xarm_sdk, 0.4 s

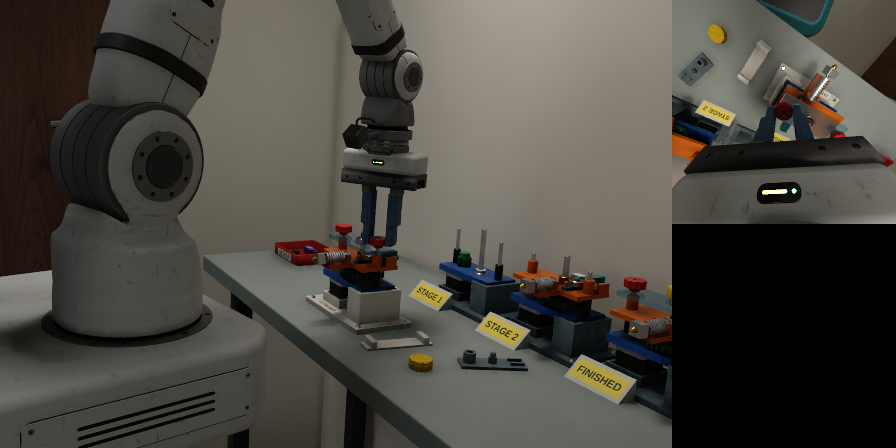R 462 62 132, -1 0 -100, -40 92 1, 24. Base. Camera -233 -660 349, 63 75 -20, 77 -64 5
arm.set_servo_cartesian([462.1, 61.6, 131.7, 179.6, -0.3, -156.6])
arm.set_gripper_position(184)
base.move(0.0, 0.0, 0.0)

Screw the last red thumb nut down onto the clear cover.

arm.set_servo_cartesian([462.5, 61.5, 135.3, 179.8, -0.3, -159.3])
arm.set_gripper_position(0)
